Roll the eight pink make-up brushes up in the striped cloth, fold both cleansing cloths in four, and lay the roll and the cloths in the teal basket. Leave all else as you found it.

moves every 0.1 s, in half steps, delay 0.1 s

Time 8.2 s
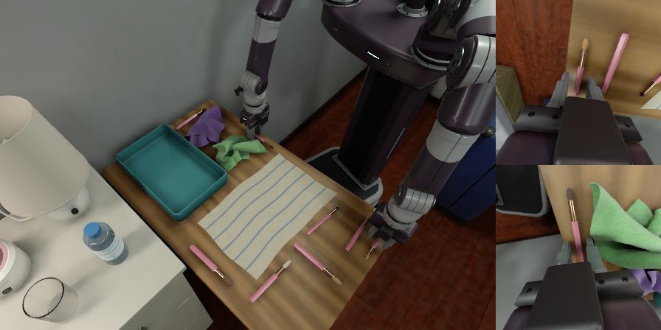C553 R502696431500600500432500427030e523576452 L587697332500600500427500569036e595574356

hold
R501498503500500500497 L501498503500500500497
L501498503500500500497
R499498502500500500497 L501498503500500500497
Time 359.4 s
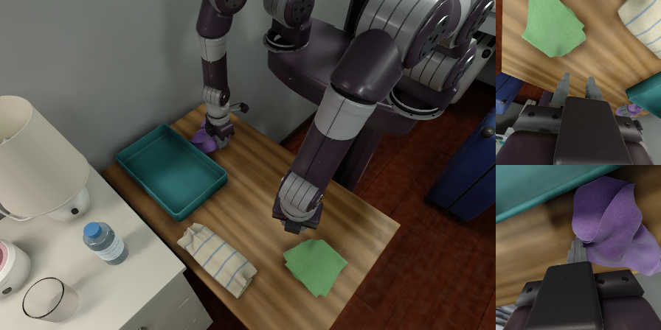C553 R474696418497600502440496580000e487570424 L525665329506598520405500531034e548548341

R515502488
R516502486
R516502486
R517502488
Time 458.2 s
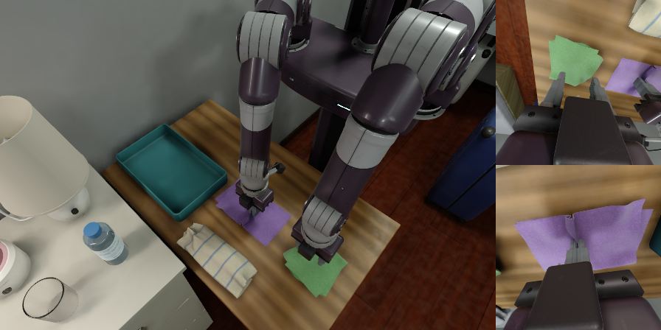C553 R501696354500600499424501565003e506572373 L535673314506600507424500565049e553555336

R502504505
R502504505502500501500
hold
hold
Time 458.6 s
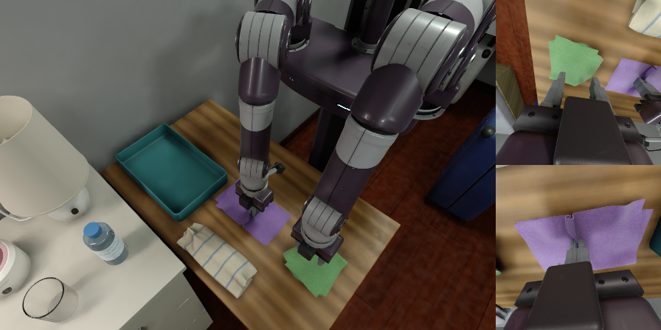C553 R501696354500600500424500565003e506572373 L535674314506600507424500565049e553555336

R501498503500500500500
R500494504
R501488507
R503476508
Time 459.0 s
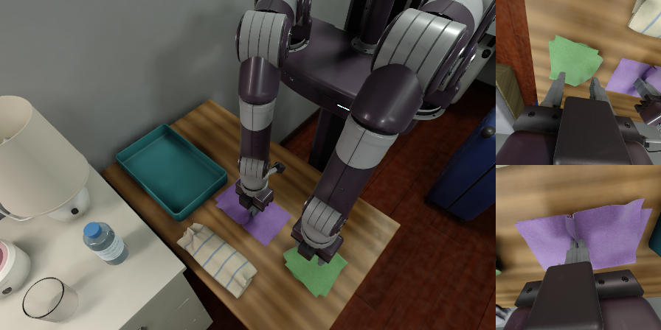C553 R501695354500600500424500565003e506571373 L535674314506600507424500565049e553555336

R504464504
R504458504
R504456506503502499500
R507458508
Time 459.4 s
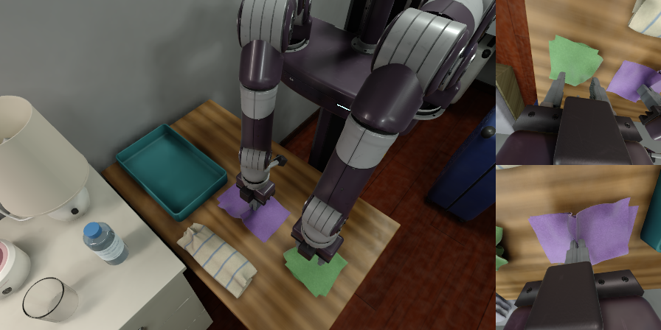C553 R502686355500600500424500565003e507563375 L535673314506600507424500565049e553555336

R511462510
R513462513498500499500
R516464517497500496500
R518464518
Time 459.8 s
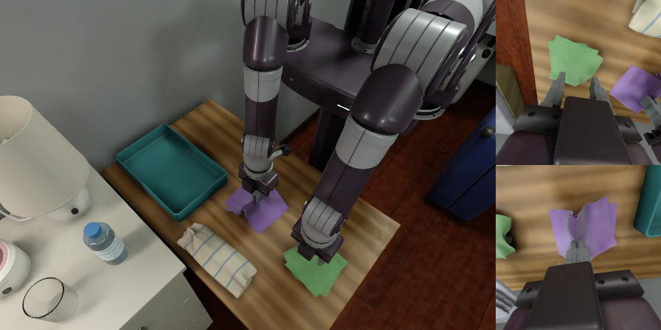C553 R505678358502600499424502565003e509555379 L535673314506600507424500565049e553555336

R520466519499502497500
R521468522
R521474524497500496500
R524478528
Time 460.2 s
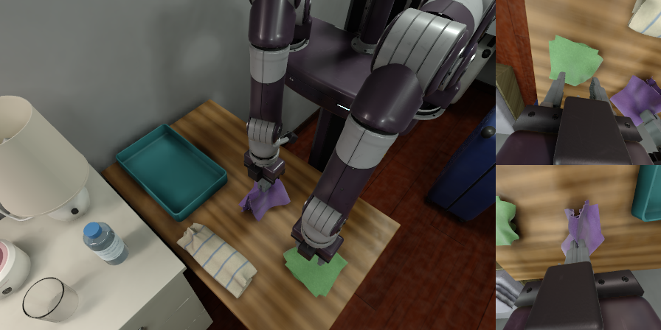C553 R509672362503600498425504566003e512548382 L535674314506600507424500565049e553555336

R526484529499500497500
R528486530499502497500
R527488531497502496500
R521490526
